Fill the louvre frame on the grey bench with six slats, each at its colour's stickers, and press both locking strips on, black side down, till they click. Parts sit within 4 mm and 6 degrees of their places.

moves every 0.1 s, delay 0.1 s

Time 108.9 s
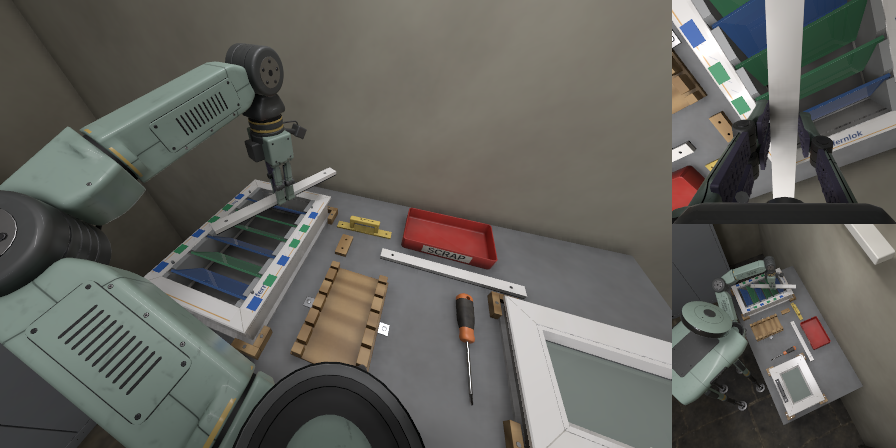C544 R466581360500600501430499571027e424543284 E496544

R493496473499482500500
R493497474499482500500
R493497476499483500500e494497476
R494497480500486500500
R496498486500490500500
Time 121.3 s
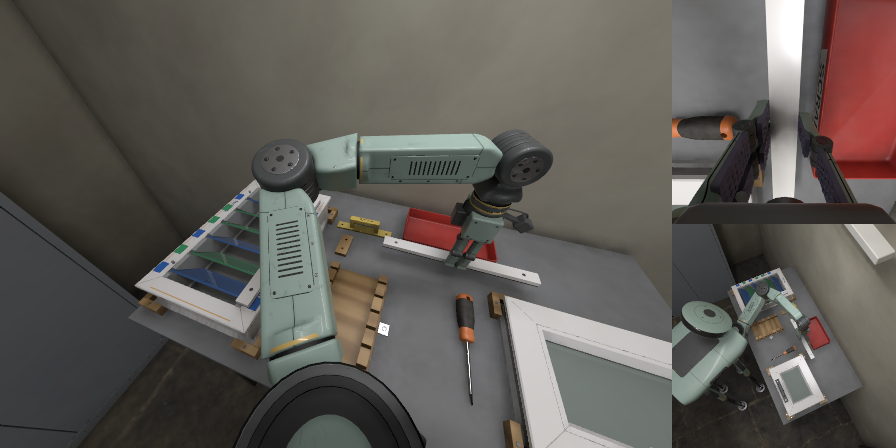C544 R570599332500600500534499594027e480548330 E496544

R476465504500493500500e481488490
R462478506499488500500
R452489508499484500500
R447494508500483500500
R446497508500483501500
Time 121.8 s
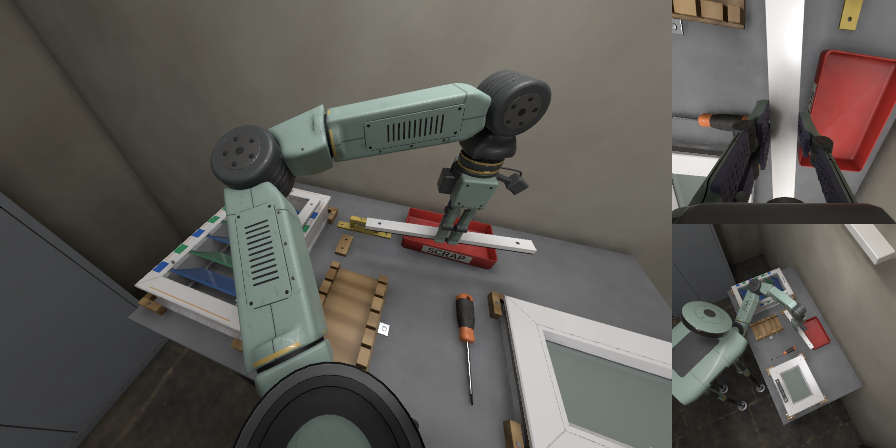C544 R553585334501600500516500599027e462545323 E496544

R446498509499483501500
R446498509499482501500
R446498508500482501500
R447497508500483501500
R447497509500483500500
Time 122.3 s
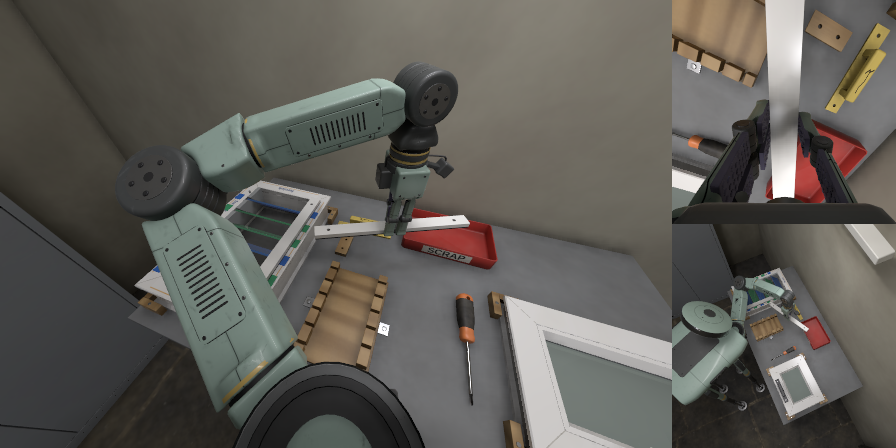C544 R525584339501600500484500599027e440547308 E496544

R447497509500483500500
R446498509500483501500
R447498508499483501500
R447497508499483501500e479492462
R447497509500482500500e482488460
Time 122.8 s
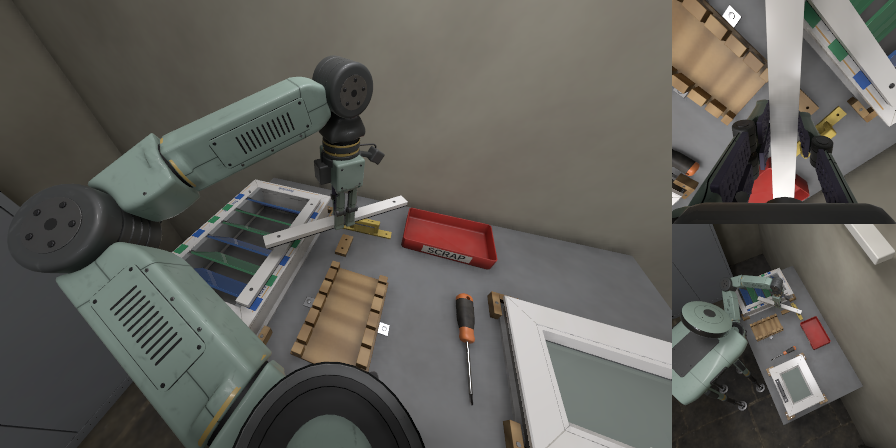C544 R497583343501600500455501589027e426548291 E496544

R446497509501482500500
R446497509500483501500
R446497508500483501500
R446497508500483501500
R447497508500483501500
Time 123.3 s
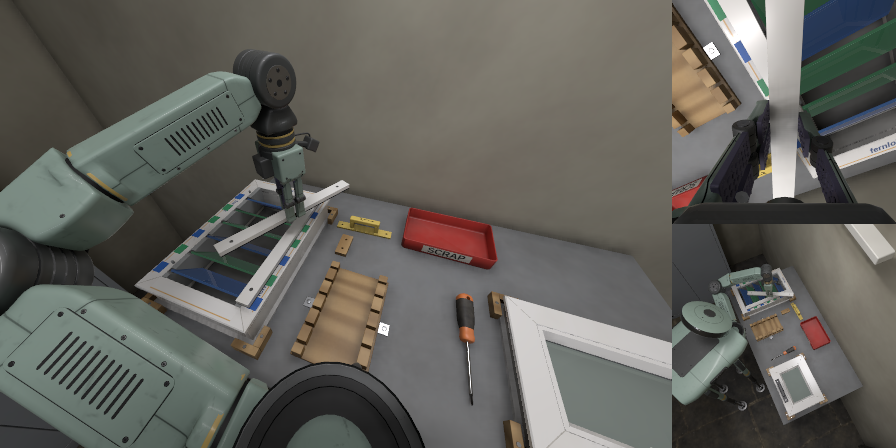C544 R472581347501600500431501573027e420547278 E496544

R447498509500483501500
R447498509500483501500
R449497508500483500500
R451497508500484500500
R460498507500487501500
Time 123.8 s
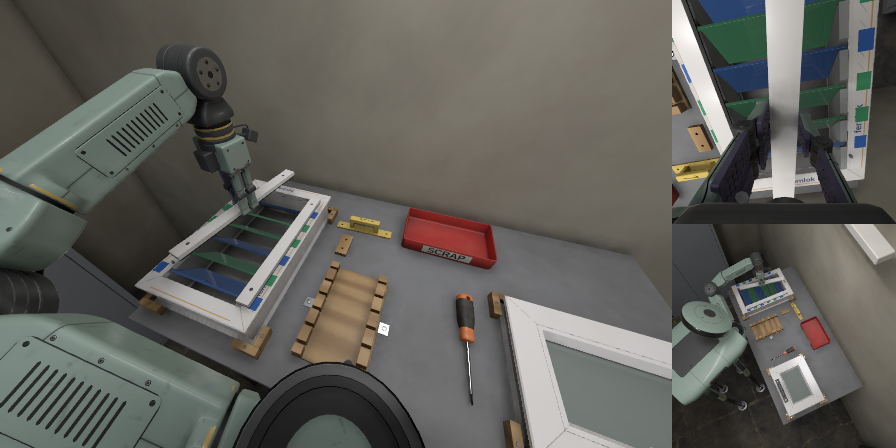C544 R441580352501600500411501545027e417548270 E496544

R471498505501491501500
R486499502501495501500
hold
R500500501
hold
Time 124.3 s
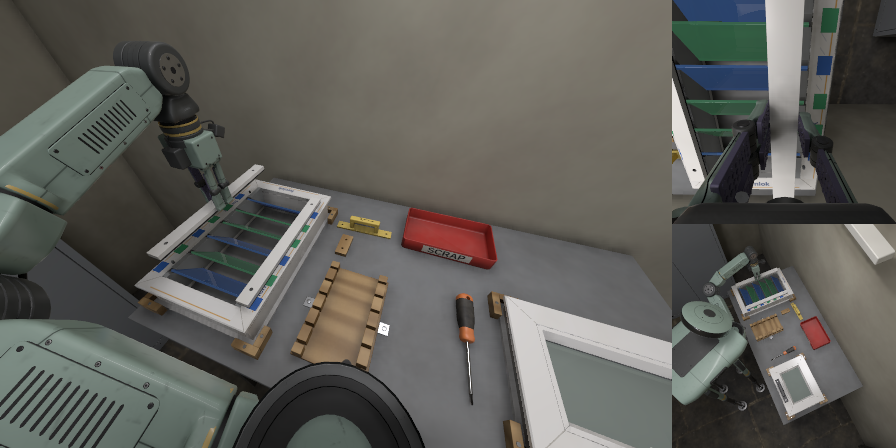C544 R431579354501600500406500535027e417548270 E496544

R499501501
R493507503
R486514506
R482519508
R482521508
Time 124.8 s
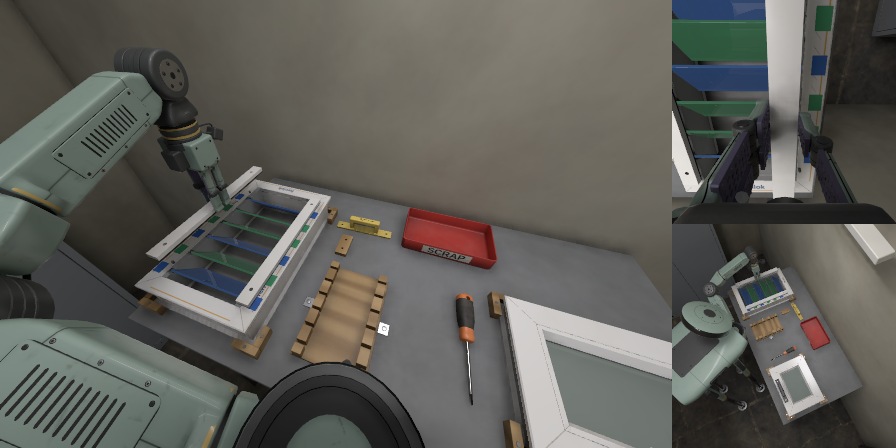C544 R427583356501600500406501535027e416551271 E496544

R486518506
R492514503
R497512502
R499511501e500498498
R500510500e501494496
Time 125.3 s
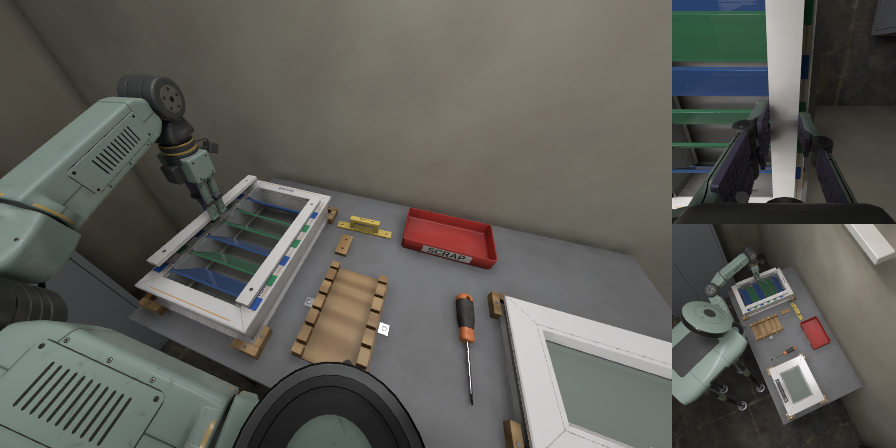C544 R422591358501600500406500535027e415554271 E496544

R500508499e501493497
R500507499
R499507500500500500500
R500507500
R500507500
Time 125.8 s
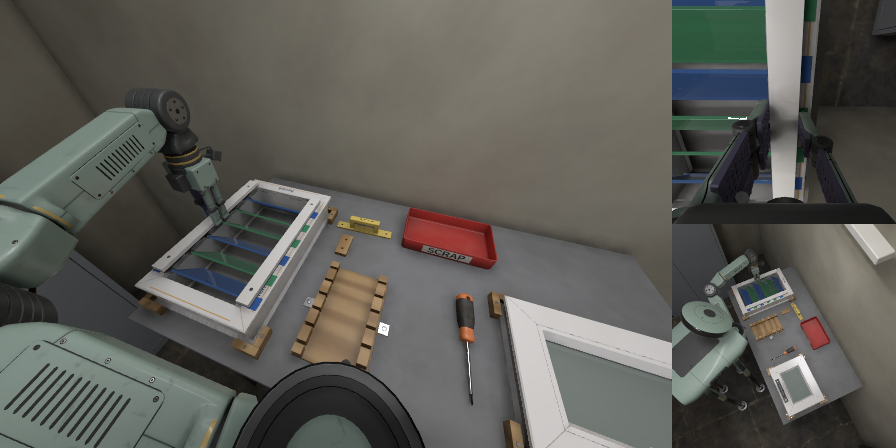C544 R422595358500600500406500535027e415553270 E496544

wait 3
R500501500
R500503500
R500505500
R500508501
R500510501
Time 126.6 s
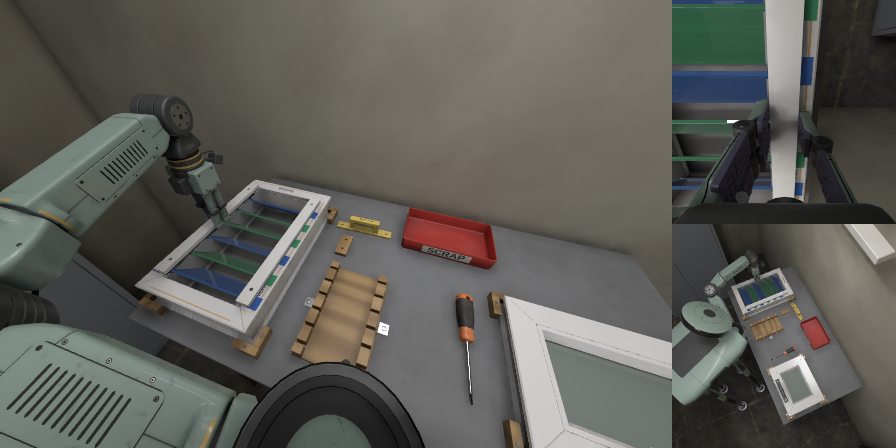C544 R422597358500600500406500535027e415553270 E496544

R500513501
R500515501
R500518501
R500520501
R500522501
R500524501
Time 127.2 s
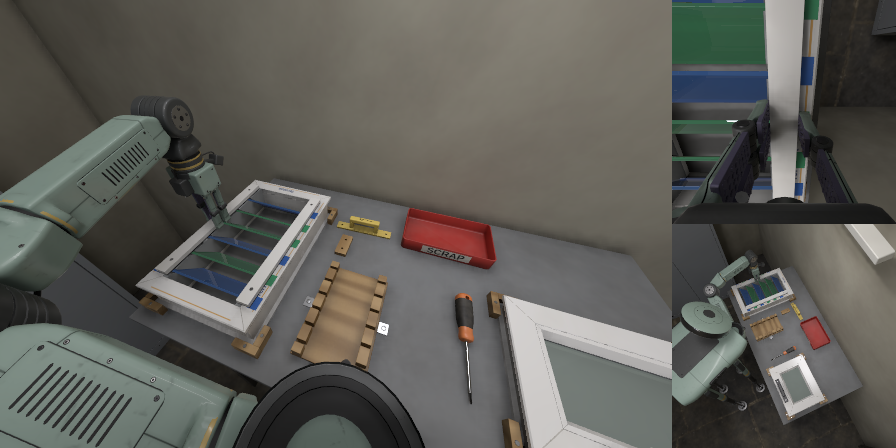C544 R422598359500600501406500535027e414554270 E496544

R499502501
hold
hold
hold
hold
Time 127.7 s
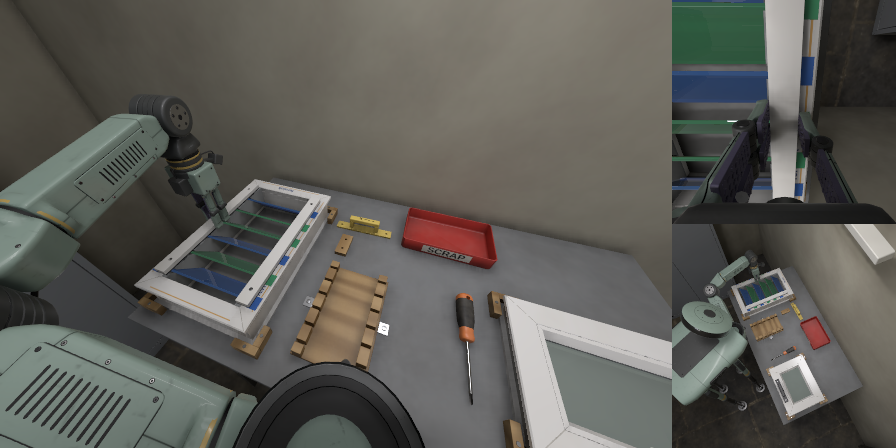C544 R422597358500600501406500535027e415554269 E496544

R500502501
R500501501
R500499500
R500498500
hold
hold
hold
R500500500500500500500
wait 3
R500500500500500500515
hold
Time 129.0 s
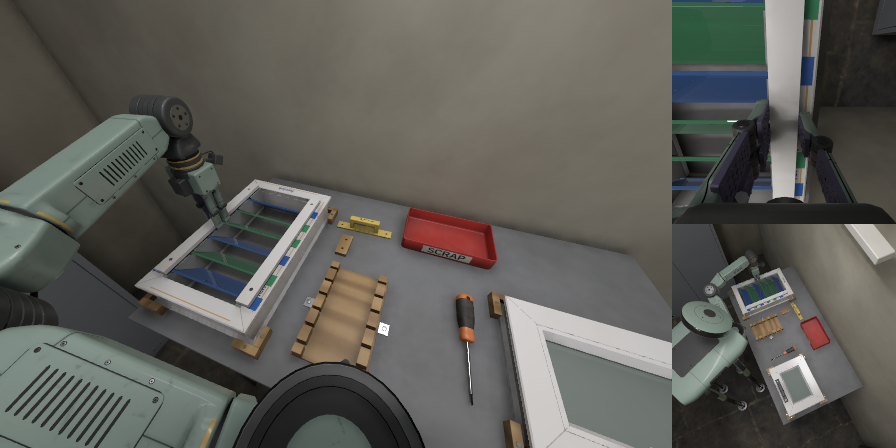C544 R422598358500600501406500535027e415554269 E496544

hold
hold
hold
hold
R500497500
R500485500499500500500
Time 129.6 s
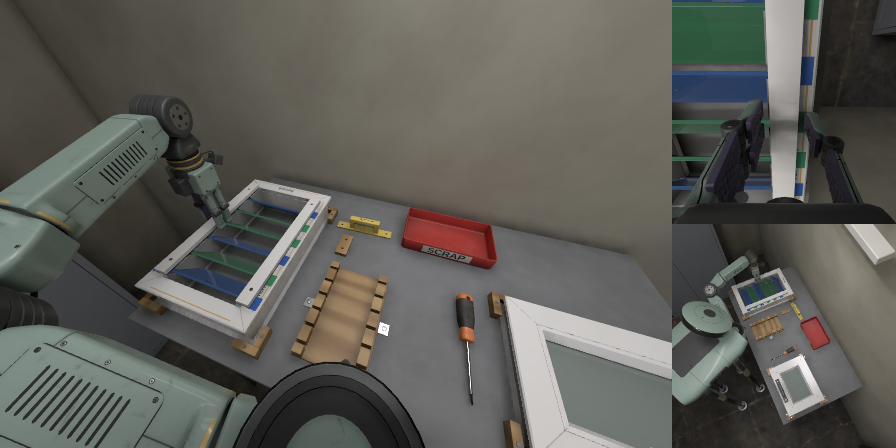C544 R422597358500600501406500535042e415554269 E496544

R501473500499500500540
R505465499499500500540
R511462497500500500540
R523465493500500500540
R535468490500500500535
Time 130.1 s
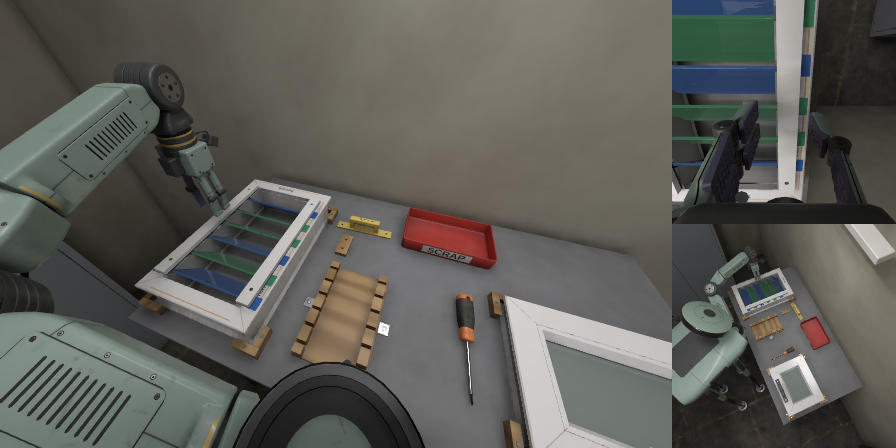C544 R424584357500600500406500535056e417547271 E496544

R543471487
R545472487
R545474487
R542476488e506492506
R534481490e503500510
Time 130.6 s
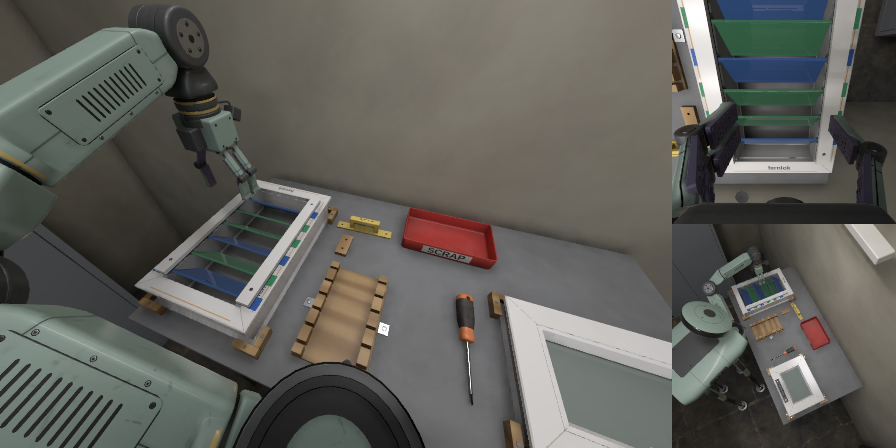C544 R445568351500600500406500535090e422537269 E496544

R524487493e502501508
R511494497
hold
R500500500
R500500500
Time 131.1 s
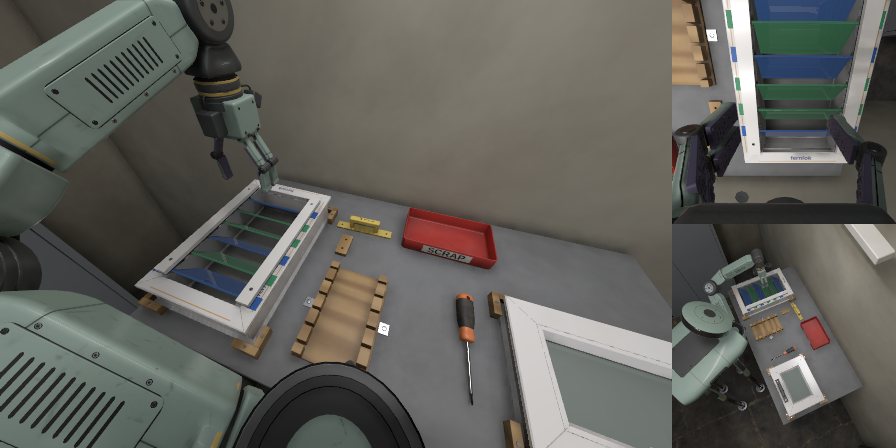C544 R456562348500600500406500535090e423536272 E496544

hold
hold
hold
hold
hold
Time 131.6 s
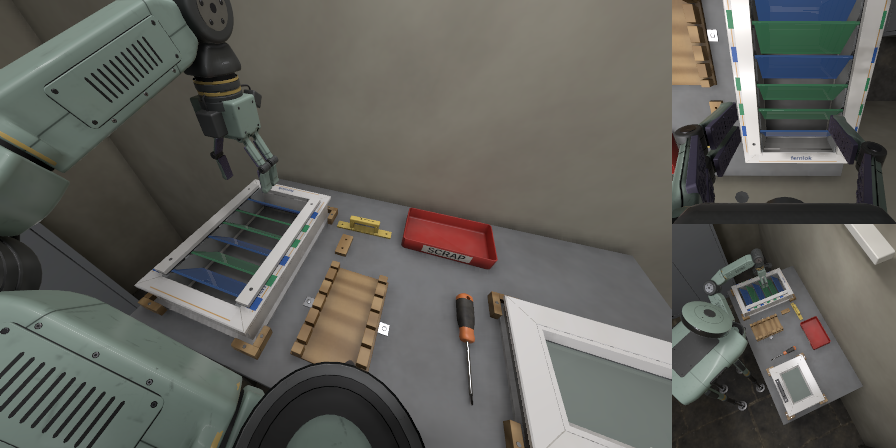C544 R456562348500600500406500535090e423536272 E496544

hold
hold
hold
hold
hold
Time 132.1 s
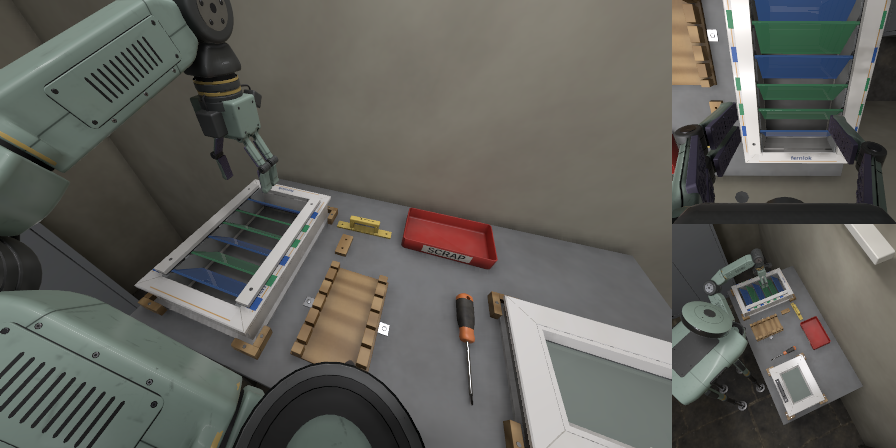C544 R456562348500600500406500535090e423536272 E496544

done
